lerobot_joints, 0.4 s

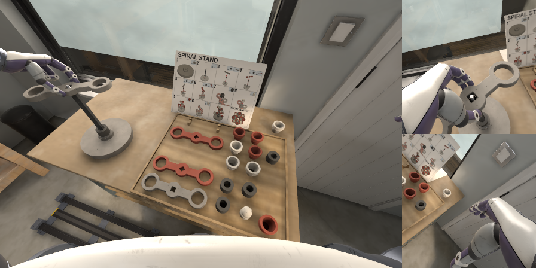R joints -48 68 96 130 95 -99 19, 305 -450 349, 0 0 -100, 100 0 0, 96, tips 15 -12 123, 21 106 124, 4 106 125, -13 107 122, -28 104 102. L joints 63 76 -43 86 101 -71 10, 561 440 292, -3 -40 -92, -100 7 0, 48, tips 15 -14 124, 24 -77 125, 6 -77 125, -10 -43 56, -22 -42 51. Torso joints 689. Base. Head 0 52. Camera 126 0 593, 61 0 -79, 0 -100 0
{"right_j1.pos": -48.0, "right_j2.pos": 68.0, "right_j3.pos": 95.9, "right_j4.pos": 130.4, "right_j5.pos": 95.5, "right_j6.pos": -99.3, "right_j7.pos": 18.8, "right_grip.pos": 100, "right_thumb_x.pos": 14.9, "right_thumb_y.pos": -12.0, "right_thumb_z.pos": 123.1, "right_index_x.pos": 21.1, "right_index_y.pos": 105.6, "right_index_z.pos": 124.2, "right_middle_x.pos": 3.9, "right_middle_y.pos": 106.3, "right_middle_z.pos": 125.3, "right_ring_x.pos": -12.6, "right_ring_y.pos": 106.7, "right_ring_z.pos": 121.6, "right_little_x.pos": -28.1, "right_little_y.pos": 104.4, "right_little_z.pos": 102.2, "left_j1.pos": 62.6, "left_j2.pos": 76.3, "left_j3.pos": -42.9, "left_j4.pos": 86.4, "left_j5.pos": 100.6, "left_j6.pos": -70.8, "left_j7.pos": 10.1, "left_grip.pos": 50, "left_thumb_x.pos": 14.6, "left_thumb_y.pos": -14.0, "left_thumb_z.pos": 124.4, "left_index_x.pos": 24.1, "left_index_y.pos": -76.8, "left_index_z.pos": 125.5, "left_middle_x.pos": 6.0, "left_middle_y.pos": -76.6, "left_middle_z.pos": 124.9, "left_ring_x.pos": -10.0, "left_ring_y.pos": -43.3, "left_ring_z.pos": 55.9, "left_little_x.pos": -21.7, "left_little_y.pos": -41.6, "left_little_z.pos": 50.9, "t1.pos": 688.7, "forward.pos": 0.0, "left.pos": 0.0, "turn_left.pos": 0.0, "pan.pos": 0.0, "tilt.pos": 52.0}

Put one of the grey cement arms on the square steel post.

{"right_j1.pos": -48.0, "right_j2.pos": 68.0, "right_j3.pos": 96.0, "right_j4.pos": 130.4, "right_j5.pos": 95.5, "right_j6.pos": -99.3, "right_j7.pos": 18.8, "right_grip.pos": 100, "right_thumb_x.pos": 14.9, "right_thumb_y.pos": -12.0, "right_thumb_z.pos": 123.1, "right_index_x.pos": 21.1, "right_index_y.pos": 105.6, "right_index_z.pos": 124.2, "right_middle_x.pos": 3.9, "right_middle_y.pos": 106.3, "right_middle_z.pos": 125.3, "right_ring_x.pos": -12.6, "right_ring_y.pos": 106.7, "right_ring_z.pos": 121.6, "right_little_x.pos": -28.1, "right_little_y.pos": 104.4, "right_little_z.pos": 102.2, "left_j1.pos": 55.0, "left_j2.pos": 78.0, "left_j3.pos": -44.4, "left_j4.pos": 87.8, "left_j5.pos": 102.3, "left_j6.pos": -62.4, "left_j7.pos": 7.1, "left_grip.pos": 35, "left_thumb_x.pos": 18.0, "left_thumb_y.pos": -49.2, "left_thumb_z.pos": 115.2, "left_index_x.pos": 22.0, "left_index_y.pos": -57.2, "left_index_z.pos": 121.2, "left_middle_x.pos": 5.7, "left_middle_y.pos": -59.9, "left_middle_z.pos": 120.2, "left_ring_x.pos": -10.2, "left_ring_y.pos": -43.6, "left_ring_z.pos": 55.6, "left_little_x.pos": -21.0, "left_little_y.pos": -40.8, "left_little_z.pos": 51.6, "t1.pos": 688.8, "forward.pos": 0.1, "left.pos": 0.1, "turn_left.pos": 0.0, "pan.pos": 0.0, "tilt.pos": 52.0}
